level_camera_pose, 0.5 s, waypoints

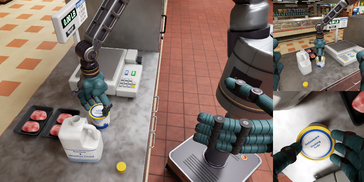R -216 787 734, 0 100 0, -76 0 64, 86, tips 0 -59 232, 37 44 234, 0 56 234, -37 45 234. L 241 405 390, -81 7 59, 59 4 81, 202, tips 0 120 232, 37 -117 234, 0 -117 234, -37 -117 234. Camera 921, 0 67 74, 100 0 0
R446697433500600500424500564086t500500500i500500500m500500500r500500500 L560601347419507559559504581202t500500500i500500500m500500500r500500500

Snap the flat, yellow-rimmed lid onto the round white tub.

R446696433500600500424500565095t500493501i500513501m500512501r500514501
